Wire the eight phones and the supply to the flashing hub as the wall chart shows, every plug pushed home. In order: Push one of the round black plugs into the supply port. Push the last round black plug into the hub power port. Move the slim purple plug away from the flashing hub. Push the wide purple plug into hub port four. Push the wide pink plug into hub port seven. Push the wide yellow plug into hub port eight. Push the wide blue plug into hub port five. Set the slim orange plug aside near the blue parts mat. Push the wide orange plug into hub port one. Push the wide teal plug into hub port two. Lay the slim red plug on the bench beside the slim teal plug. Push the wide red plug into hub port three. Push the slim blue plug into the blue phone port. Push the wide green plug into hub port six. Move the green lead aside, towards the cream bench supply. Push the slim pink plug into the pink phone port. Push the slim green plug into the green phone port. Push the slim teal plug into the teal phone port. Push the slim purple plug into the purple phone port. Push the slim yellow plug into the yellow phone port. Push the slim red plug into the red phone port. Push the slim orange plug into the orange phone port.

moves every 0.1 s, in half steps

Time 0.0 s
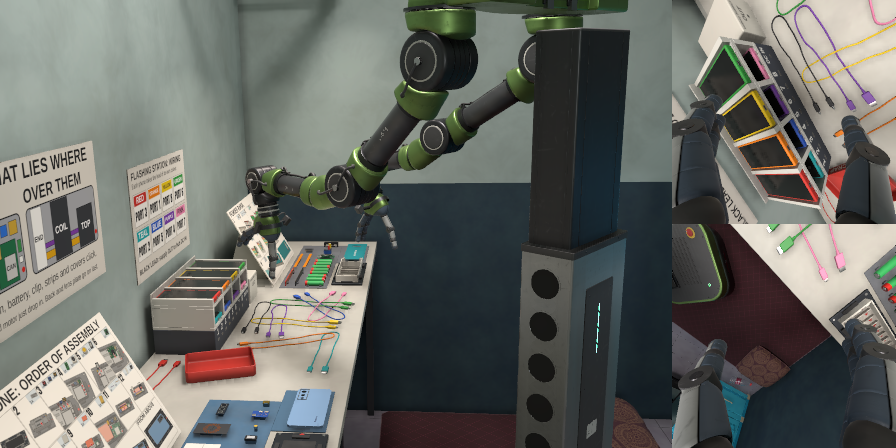C513 R531639775500600500431500572126t500425646i512574647m488574647e577553730 L442634715467588534561548437126t500575645i512426647m488426647e510572644

R503500497 L502500499
hold
R503498497
hold
hold
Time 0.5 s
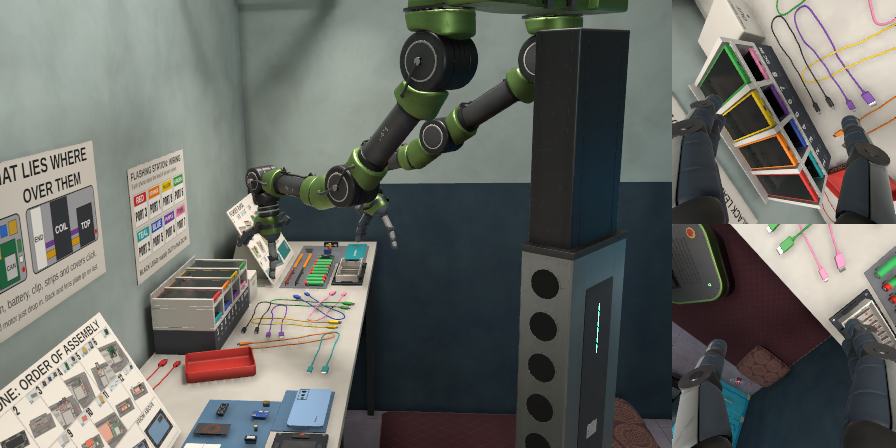C513 R531639775500600500431500572126t500425646i512574647m488574647e577553731 L442634715467588534561548437126t500575645i512426647m488426647e510572645

hold
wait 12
R503502497501498502500t500501500i500499500m500499500 L502500494502502501500t500499500i500501500m500501500
R492512498505486510500t500509500i500491500m500491500 L497492474504516501500t500491500i500509500m500509500
R481524501512472522500t500512500i500488500m500488500 L494484450507532504500t500488500i500512500m500512500
R472532496519452533500t500511500i500489500m500489500 L492470421510552507500t500489500i500511500m500511500
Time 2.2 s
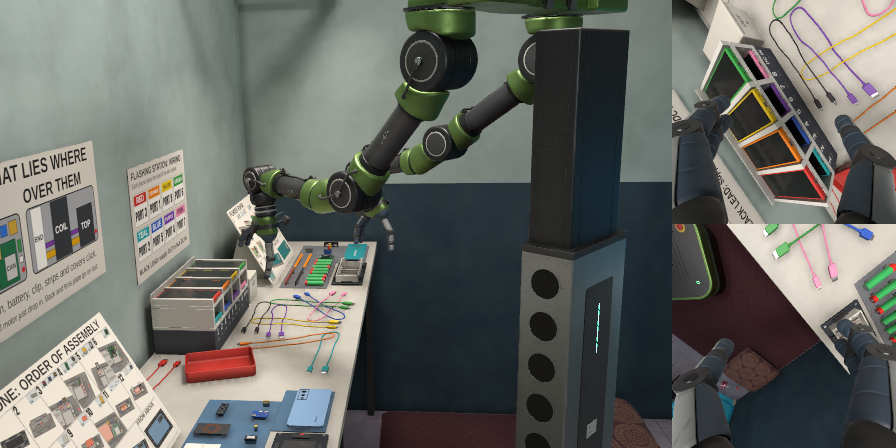C513 R528642775492600504424491564112t500435646i512563647m488563647e578557728 L441632710470586541552551431112t500565646i512436647m488436647e511574641

R471532485523436540500t500510499i500490499m500490499 L493460398515566513500t500489500i500511500m500511500
R476522474526424539500t500511500i500489500m500489500 L498450382515572519500t500489500i500511500m500511500
R486512464525418537500t500511500i500489500m500489500 L504444376516574524500t500489500i500511500m500511500
R494500457522414532500t500512500i500488500m500488500 L509438371514574529500t500489500i500511500m500511500
R502492451517412526500t500511497i500489496m500489496 L512434368513574533500t500489497i500511496m500511496
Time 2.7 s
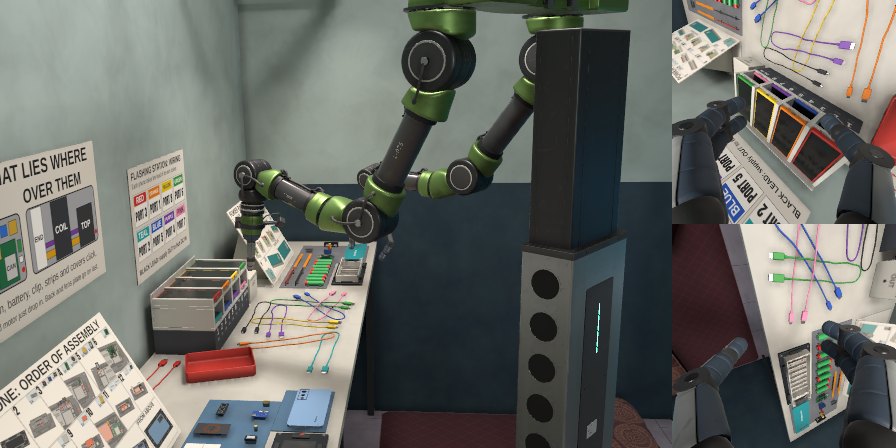C513 R523645769460592505408460506079t500451646i512547647m488547647e592579711 L441619684487576563500564423080t500549646i512452647m488452647e520587621

R504486445513410520500t500511492i500489491m500489491 L518430363512570537500t500489493i500511492m500511492
R506482443509408517500t500513486i500487485m500487485 L520426362511568539500t500488487i500513486m500513486
R508478440507408517500t500512487i500488488m500488488 L523426361511564541500t500488486i500512487m500512487
R508476438506408516500t500511491i500489492m500489492 L525426361510560543500t500489491i500511492m500511492
R509474436503408518500t500510496i500490497m500490497 L529426362507554546500t500489496i500510497m500510497
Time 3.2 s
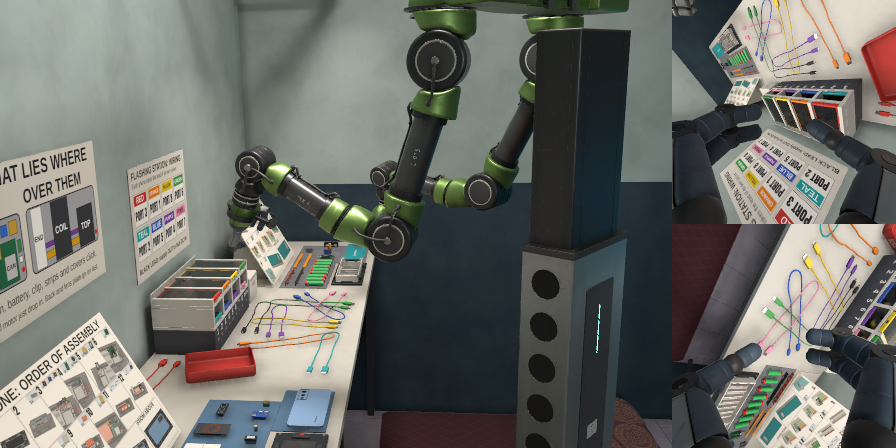C513 R523640755453586479434450444041t500470630i512528631m488528631e603587701 L446602653499568573445561443042t500531631i512471631m488471631e530593605

R510474438504410516500t500509499i500489499m500489499 L531424363504550549500t500490498i500511499m500511499
R509478448504424514500t500502499i500499500m500499500 L531424363501544552500t500494499i500506499m500506499
R508484459503442511500t500508496i500495498m500495498 L531426367499540552500t500494500i500506500m500506500
R505490476502466507500t500505500i500496500m500496500 L527438389497530545500t500498499i500502499m500502499
Rt500504501 L523454417495522536500t500492496i500506498m500506498
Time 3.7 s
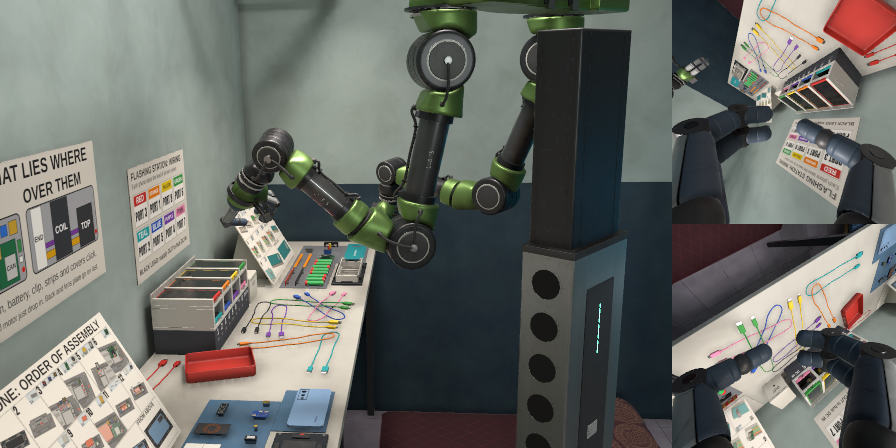C513 R525635745461583460472448419022t500480628i512519630m488519630e607590697 L452586625496567574412533465023t500521629i512481630m488481630e538595597

Rt500500501i500499500m500499500 L514474452496512522500t500498499i500502499m500502499
R502502501t500507497i500494498m500494498 Lt500494498i500504499m500504499
Rt500501500i500500501m500500501 Lt500501502i500500501m500500501
Rt500504498i500497499m500497499 Lt500502502i500499501m500499501
Rt500498502i500502501m500502501
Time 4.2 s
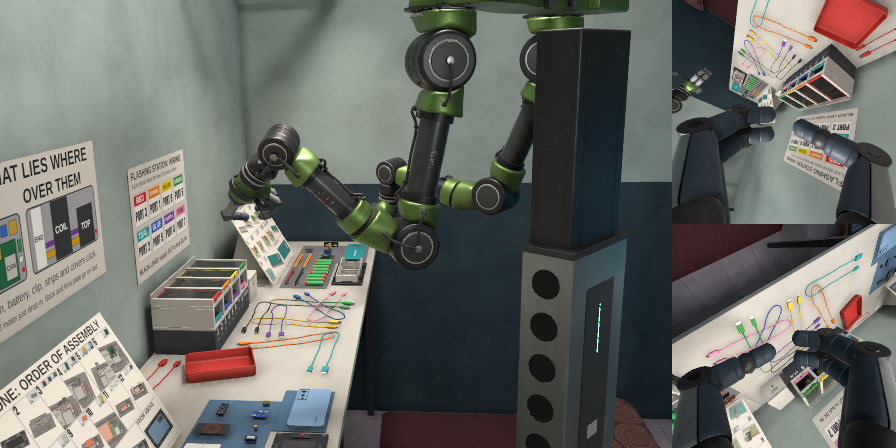C513 R525635745461583460472448419016t500484628i512516630m488516630e607590697 L453583621494568573409526468018t500518629i512483630m488483630e539595596

hold
hold
R505502497 L505500497
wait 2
L504502499
hold
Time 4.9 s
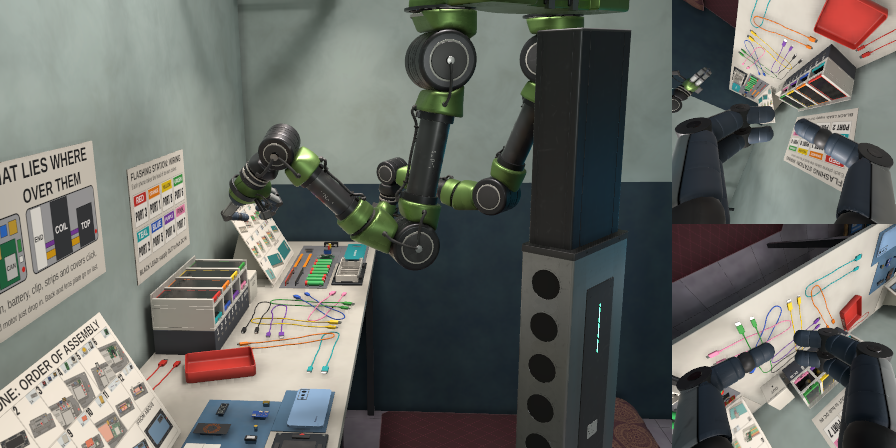C513 R525635744461583460472448419019t500482629i512518630m488518630e608590697 L453583620494568573409526468020t500519629i512483630m488483630e539595596

hold
hold
B501498502
B502494508
B505487518
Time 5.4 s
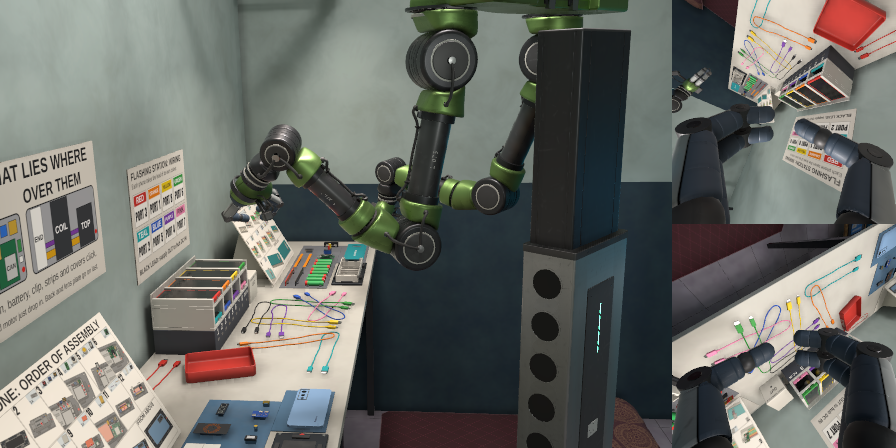C513 R524635744462583459473448419019t500482629i512518630m488518630e607590698 L454584619493568573410526467020t500519629i512483630m488483630e540595597

B508480527
B511474536
B513468544
B516462552
B518457560
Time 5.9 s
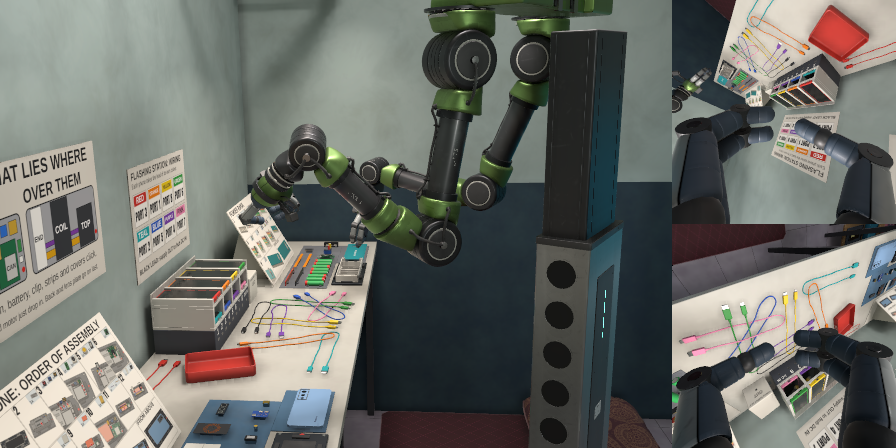C513 R512635747469583454487448416019t500482629i512518630m488518630e602590713 L463583612481568571416526452020t500519629i512483630m488483630e551595602

B520454566
B522450570
B524447574
B525445578
B526443580
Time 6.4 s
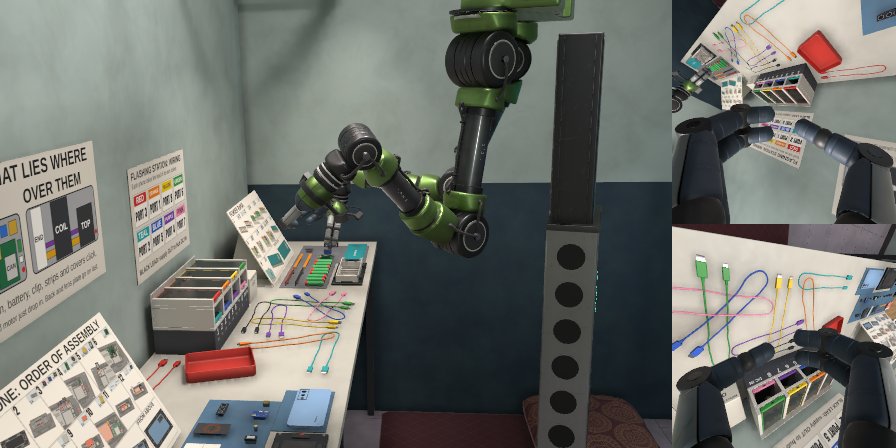C513 R491635745483583447511448415019t500482629i512518630m488518630e588590737 L482583601462568563433526431020t500519629i512483630m488483630e568595616

B526442581
B526443581
B525444579
B524446577
B523448574
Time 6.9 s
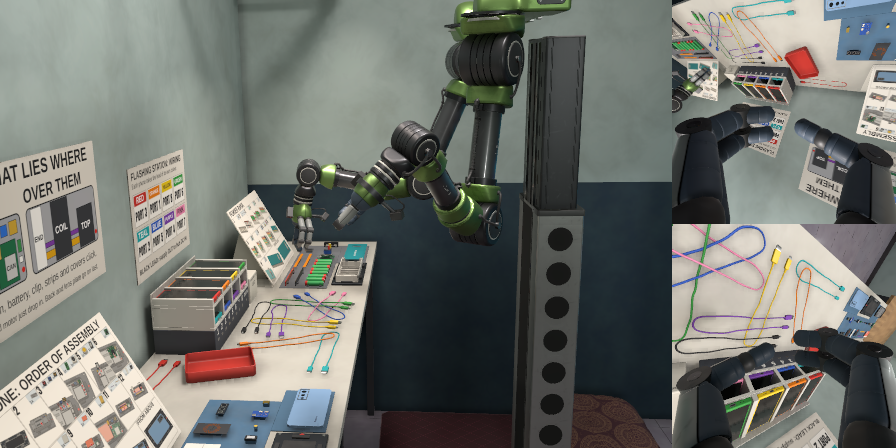C513 R470635737500583444535448422019t500482629i512518630m488518630e564590758 L504583597445568549456526414020t500519629i512483630m488483630e582595637

B522451569
B520455563
B517460556
B515465549
B512471541
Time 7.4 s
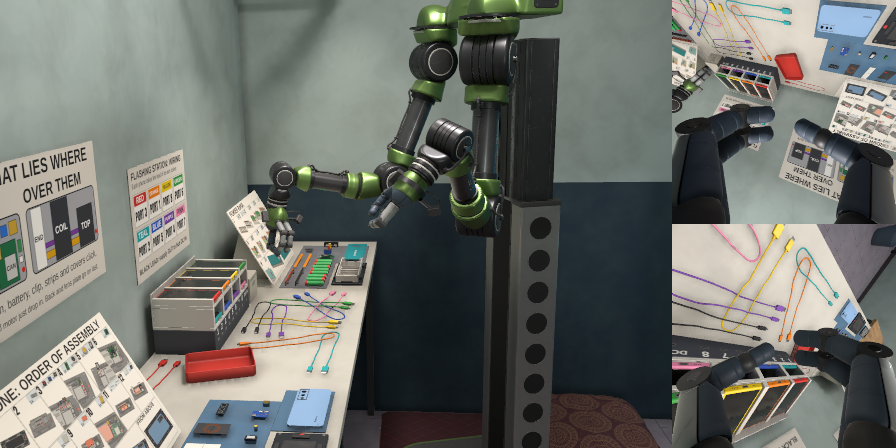C513 R456635727512583445551448432019t500482629i512518630m488518630e543590769 L519583598436568535476526407020t500519629i512483630m488483630e587595655

B509477533
B507483524
B504489514
B501496505
hold
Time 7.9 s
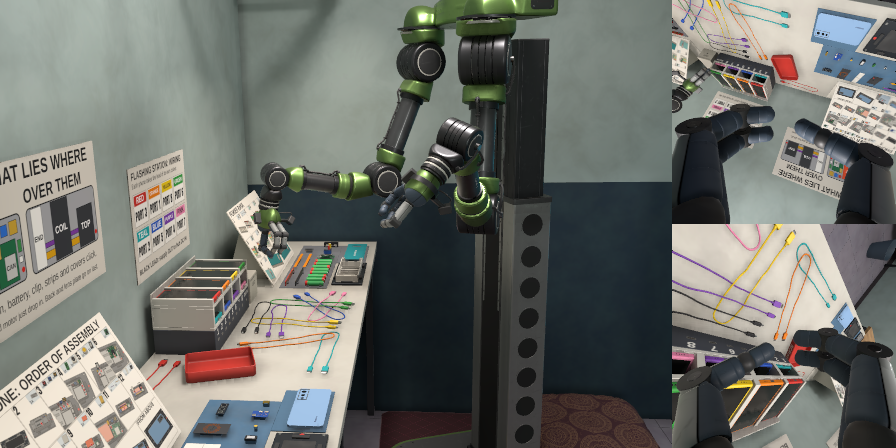C513 R453636724515583446556448435019t500482629i512518630m488518630e536590771 L524583599434568531482526405020t500519629i512483630m488483630e589595661

hold
hold
hold
hold
hold
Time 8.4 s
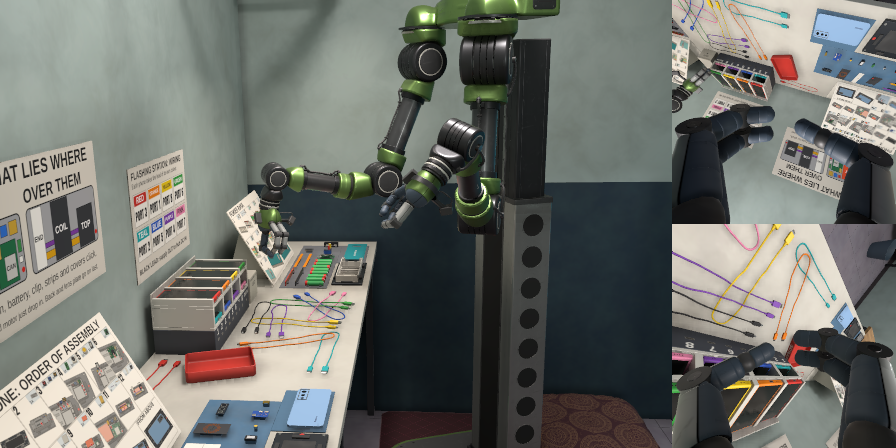C513 R453635723515583446556448435019t500482629i512518630m488518630e536590771 L524584599434568532482526405020t500519629i512483630m488483630e589595661

hold
hold
hold
R502506501 L502506501
R501516502e496514499 L501516502e497514495
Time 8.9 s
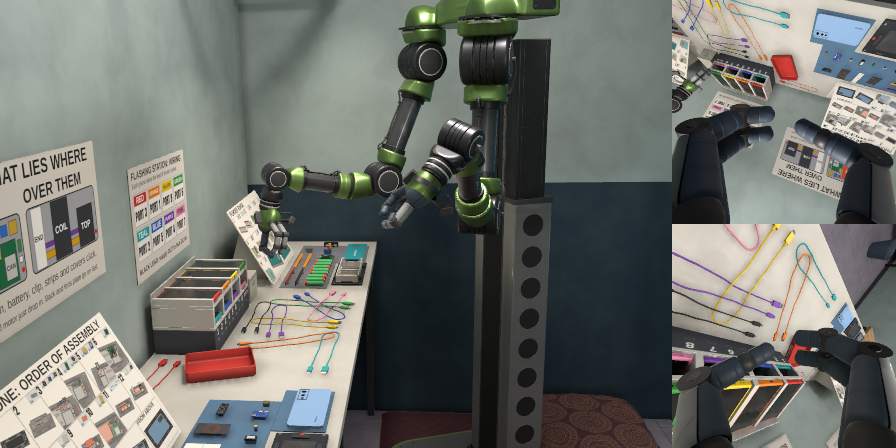C513 R453636723515583446556448435019t500482629i512518630m488518630e536590771 L524584599434568532482526405020t500519629i512483630m488483630e589595661

R501532502e496530499 L501532502e497532495
R501548502e498546499 L501548502e499546496
R501560502e498550499 L501558502e500550500
R502562501e498550499 L501560502e499550502
R502556501e498548499 L501556502e500550500
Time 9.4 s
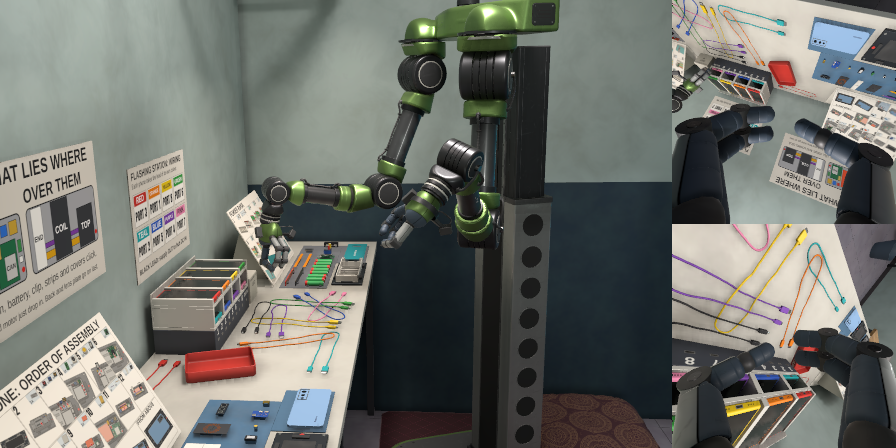C513 R453647723515583446555448435019t500482629i512518630m488518630e536599771 L524595599434568532482526405020t500519629i512483630m488483630e589604662

R501550502e498548499 L501550502e499548496
R501550502e498548499 L503550503e499548496
R501548502e496548499 L504548501e497548495
R500548500e496548499 L502548501e497548495
R500548500e496548499 L502548501e497548495
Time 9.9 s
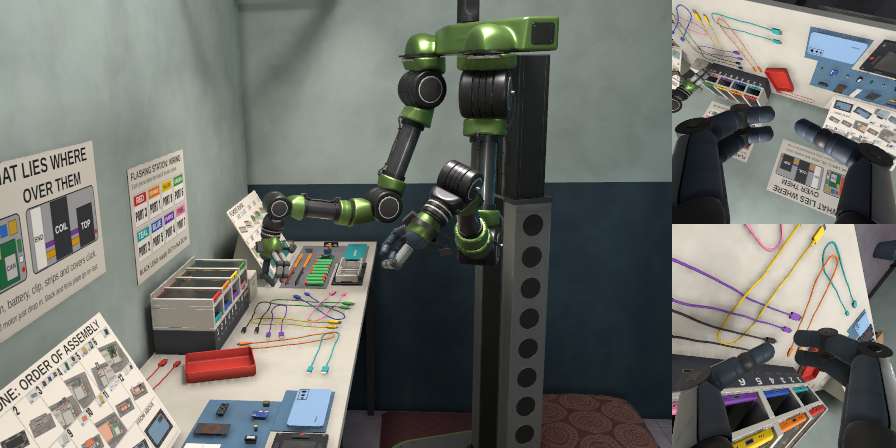C513 R453658723515583446556448435019t500482629i512518630m488518630e536610771 L524606599434568532482526405020t500519629i512483630m488483630e589615662

R501550502e498548499 L501550502e497548495
R501544502e498548499 L501544502e497548491
R501530502e496542499 L501530502e495540488
hold
hold
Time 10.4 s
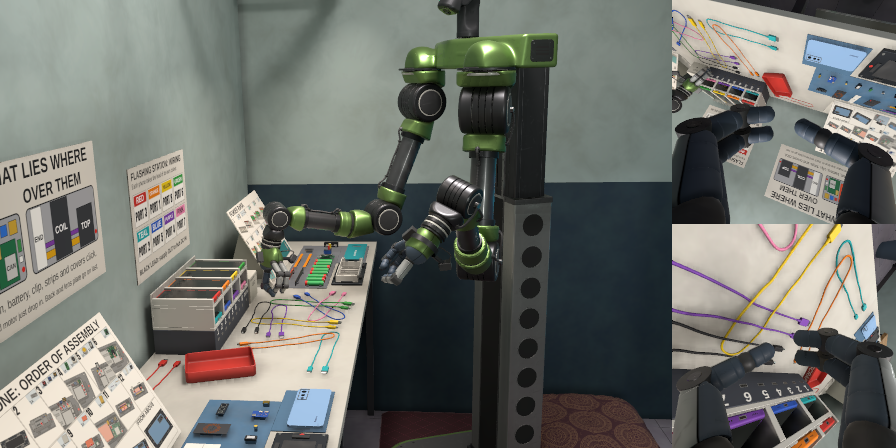C513 R453665723515583446556448435019t500482629i512518630m488518630e536620771 L524613599434568532482526405020t500519629i512483630m488483630e589625661

hold
hold
hold
R498508491504486507500
R496512478508468515500
R492518464513450525500
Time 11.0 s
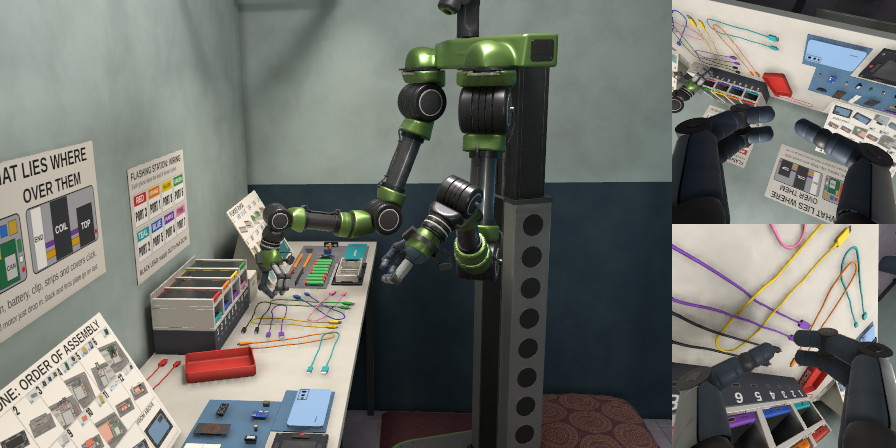C513 R453666721517585451566453441019t500482629i512518630m488518630e535620770 L524613599434568532482526405020t500519629i512483630m488483630e589625661

R488520457518438530500
R485524454519432535500
R480522454518430537500
R470524453516432538500
R461526455516434538500
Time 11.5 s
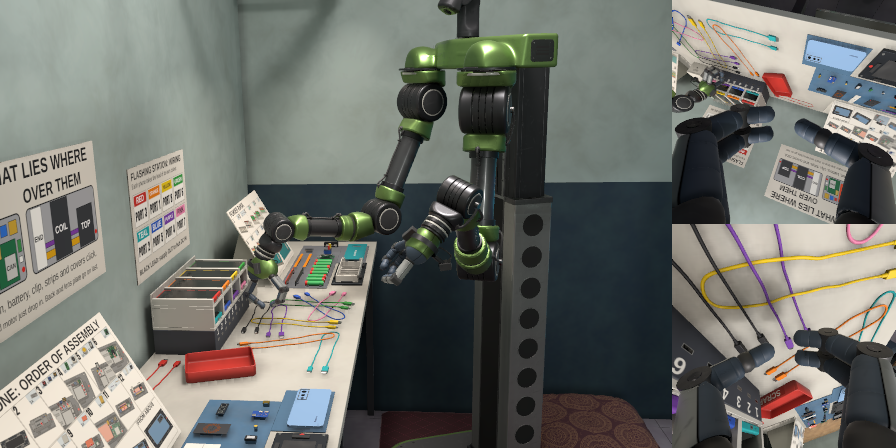C513 R447672711513595472596481480019t500482629i512518630m488518630e534618765 L524613599434568532482526405020t500519629i512483630m488483630e589625661

R458522465511446533500
R462518474508460523500
R473512486502476515500
R483508493502486509500
hold
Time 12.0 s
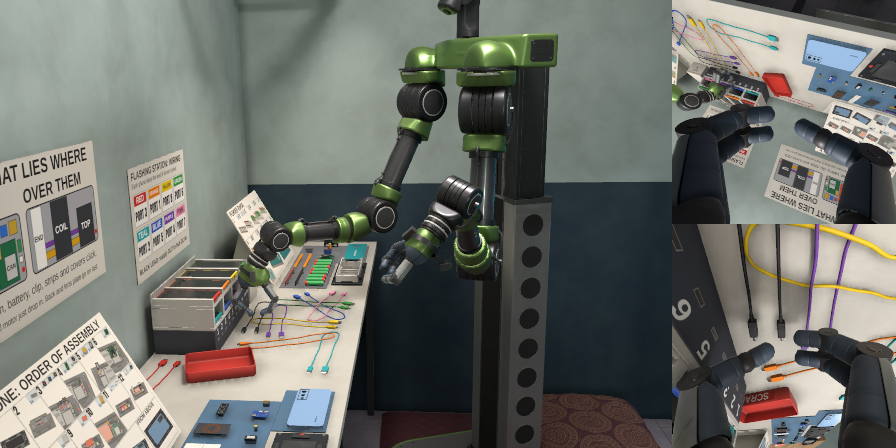C513 R440675706505598480600496505019t500482629i512518630m488518630e530616761 L524613599434568532482526405020t500519629i512483630m488483630e589625661

hold
hold
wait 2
R501518498498502499500
R499534496498504501500
R499546496
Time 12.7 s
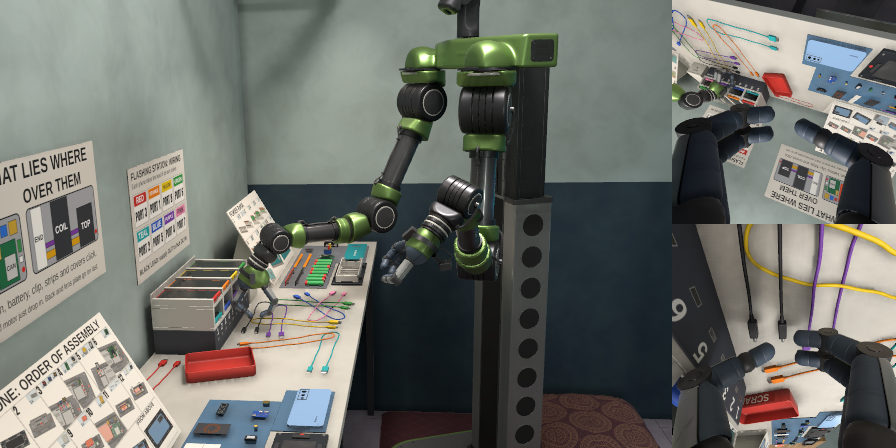C513 R440677705504598479600497504018t500483629i512518630m488518630e530616761 L524613599434568532482526405020t500519629i512483630m488483630e589625661

R498552499t500499500
R498542499t500499500
R499532502
R499520502t500498500
R499514502
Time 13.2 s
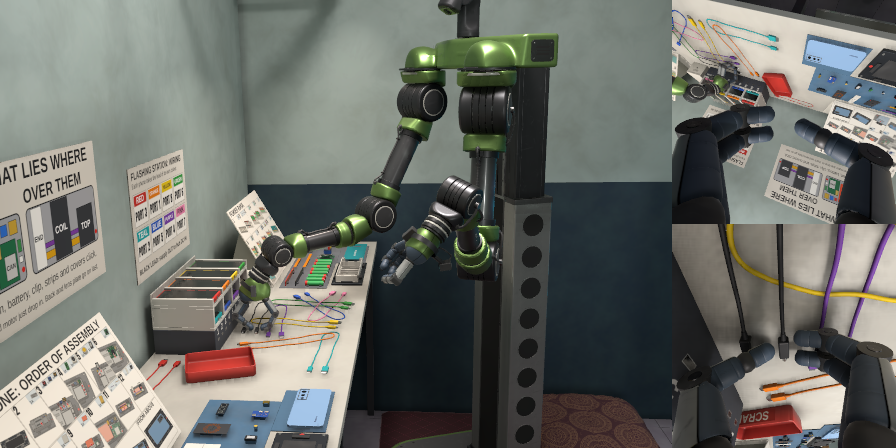C513 R440686705503598479600497504019t500482629i512518630m488518630e529615760 L524613599434568532482526405020t500519629i512483630m488483630e589625661

hold
R499506502501500498500
Rt500498501i500500501
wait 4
R497504503
Rt500502501i500496501m500496500
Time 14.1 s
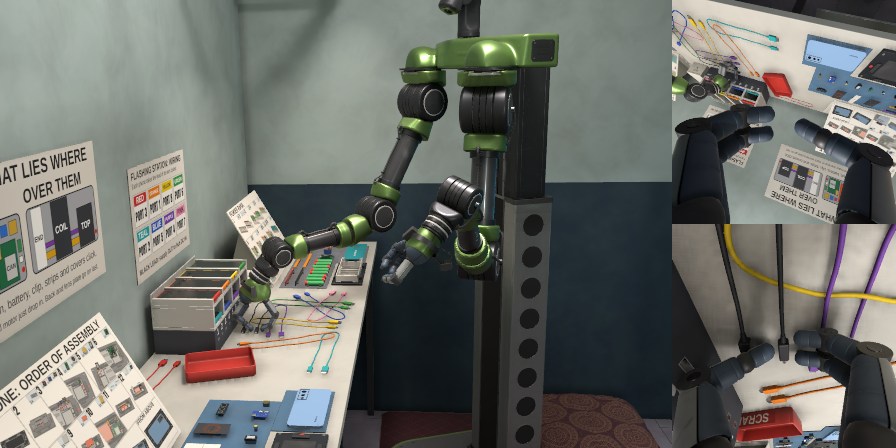C513 R440686705503598479600498503019t500482629i512518630m488518630e529615760 L524613599434568532482526405020t500519629i512483630m488483630e589625661

R495502503t500504501
R497504503499498498500t500504500i500495500m500495500
Rt500505500i500495500m500495500
Rt500505500i500495500m500495500
Rt500499500i500498500m500495500
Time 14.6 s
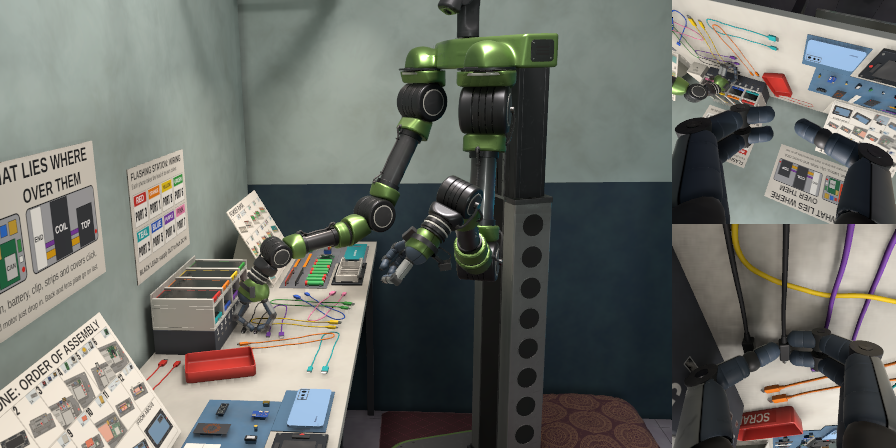C513 R439686705504598479600497504007t500488629i512512630m488512631e529615760 L524613599434568532482526405020t500519629i512483630m488483630e588625661

Rt500502498i500499499m500498499
Rt500507495i500495497m500495497
Rt500512492i500492496m500493495
R501502502t500514491i500490495m500490494
R501496504t500514491i500488494m500488493
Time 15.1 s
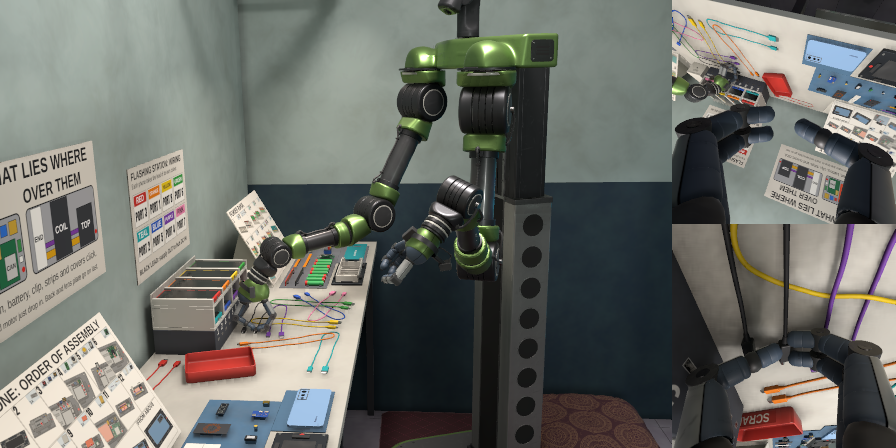C513 R439686705504598479600497504004t500490627i512511630m488511630e528615760 L524613599434568532482526405020t500519629i512483630m488483630e589625661

R501488504t500514491i500488493
R502476509
R506464516500504500500i500488493
R526448539502520499500
R548438564505538497500
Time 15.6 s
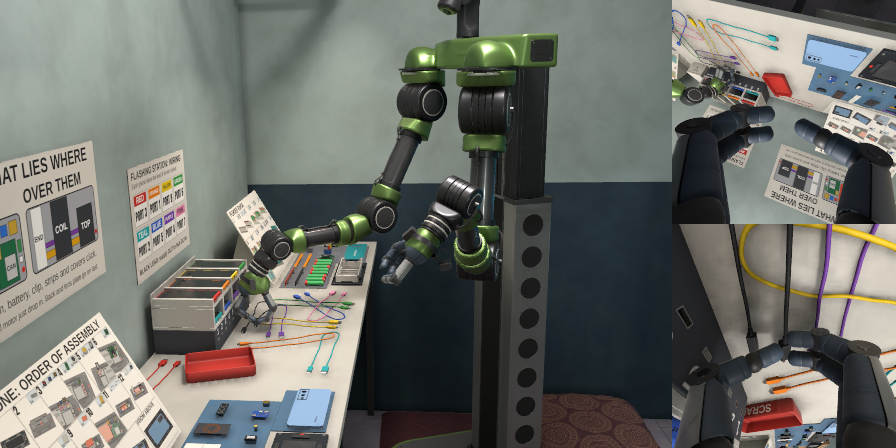C513 R441680708504598479600496500003t500491627i512511630m488511630e532617762 L524613599434568532482526405020t500519629i512483630m488483630e589625661

R560438593503560497500
R557444611501574496500
R545460620499584498500
R532472622499588498500
R520488621498588499500
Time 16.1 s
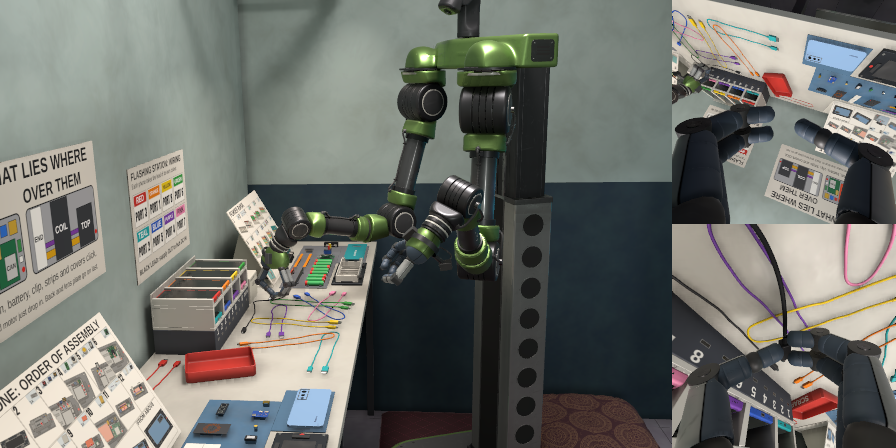C513 R452668731494598480585494448003t500491627i512511630m488511630e547623772 L524613599434568532482526405020t500519629i512483630m488483630e589625661

R514498621498588501500
R510512620498588501500
R508522621499588504500
R503536622501588504500
R502548620502584507500
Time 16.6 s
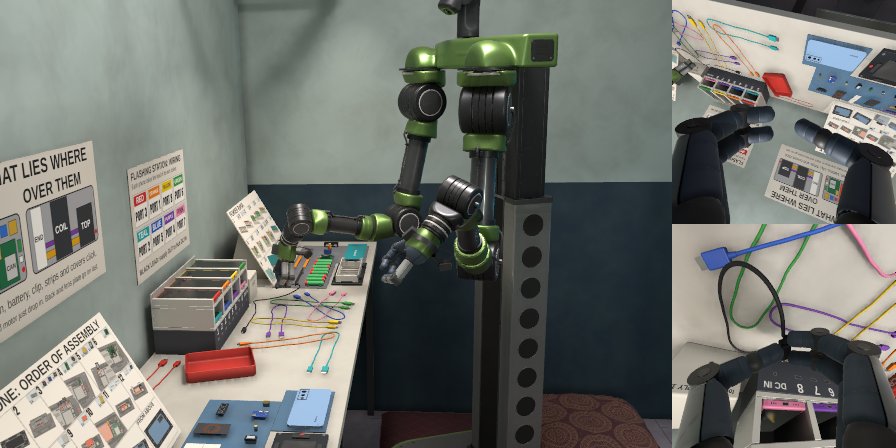C513 R453671758480597486533494406003t500491627i512511630m488511631e552625777 L524613599434568532482526405020t500519629i512483630m488483630e589625661

R502548599504568507500
R501540573505548506500
R501526544505530504500
R501516525503516503500
hold
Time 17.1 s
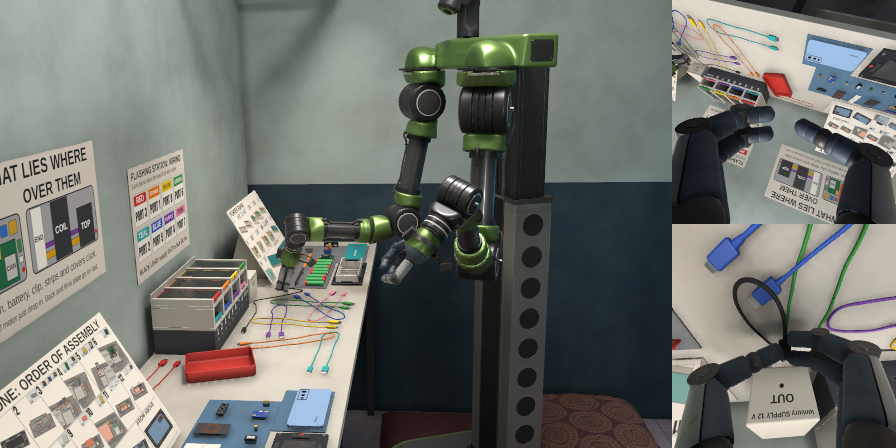C513 R453678773473596497498496400003t500491627i512511630m488511631e552625778 L524613599434568532482526405020t500519629i512483630m488483630e589625661

hold
hold
hold
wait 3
R458502506500502500500
R421500512500504500500
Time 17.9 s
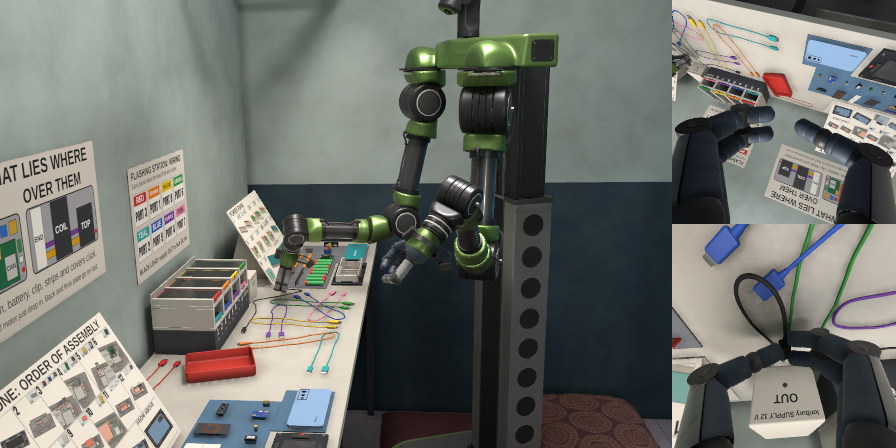C513 R449679774472596498496497400003t500491627i512511630m488511631e550624778 L524613599434568532482526405020t500519629i512483630m488483630e589625661

R411500511
R434502510
R460500507
R478498504
R487500502
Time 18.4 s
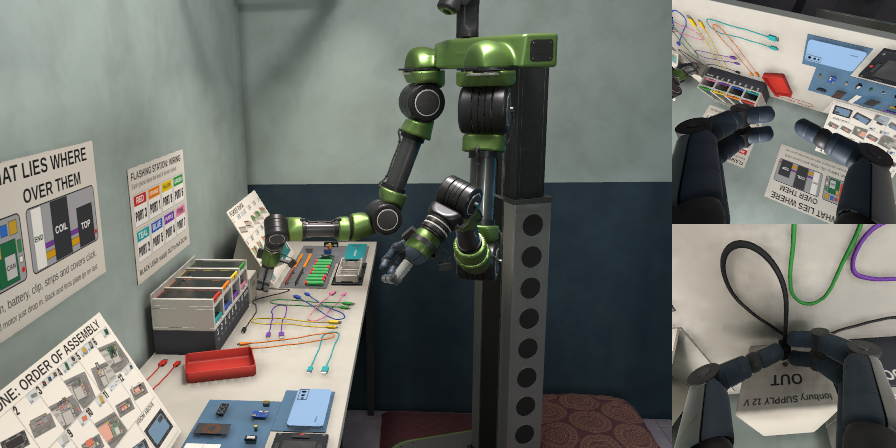C513 R437678776472596498495497400003t500491627i512511630m488511631e537621776 L524613599434568532482526405020t500519629i512483630m488483630e589625661

R489500503
R491502503
R491502502
hold
hold
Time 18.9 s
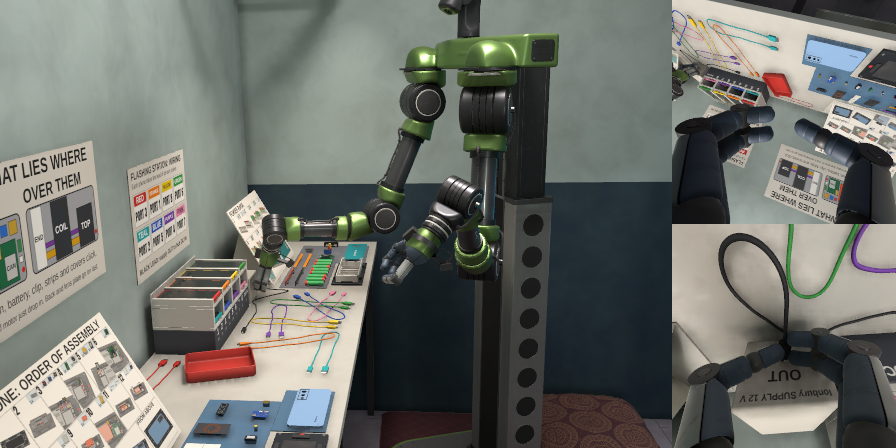C513 R435678776472596498495497400003t500491626i512511631m488511631e535620776 L524613599434568532482526405020t500519629i512483630m488483630e589625661

hold
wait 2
R494504505
R490504505
R486502506
R484502506
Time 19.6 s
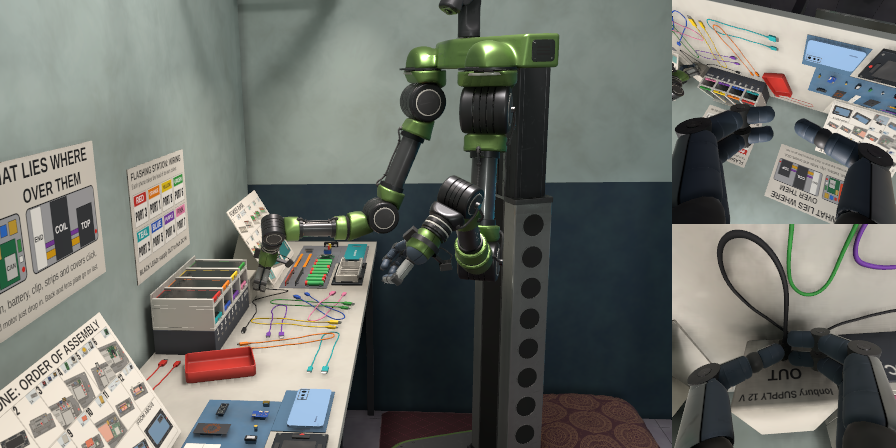C513 R435678776472596498495497400003t500491626i512511631m488511630e534620776 L525613599434568532482526405020t500519629i512483630m488483630e589625661

R484502506
R490502505
R496502505
R501502504
Rt500508495i500491495m500491495
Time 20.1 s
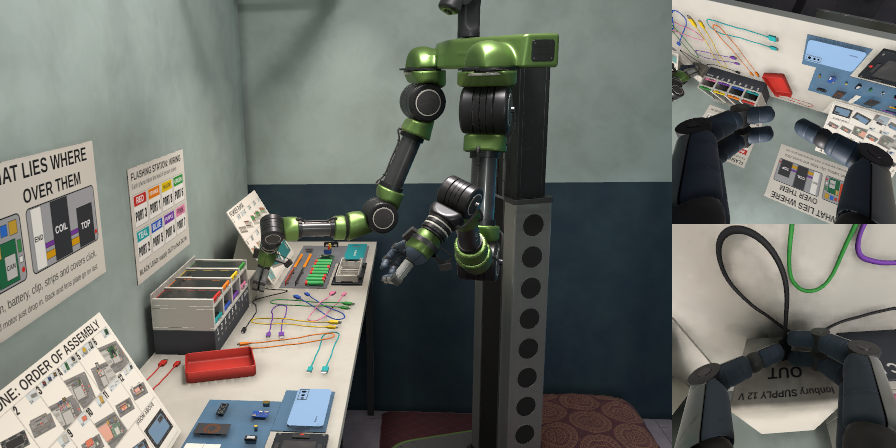C513 R434678776472596498495497400003t500491626i512511631m488511630e533619776 L524614599434568532482526405020t500519629i512483630m488483630e589625661

Rt500499500i500498498m500498498
Rt500494503i500503500m500503500
Rt500492503i500504500m500504500
Rt500493503m500504501
R501502502t500497501i500502500
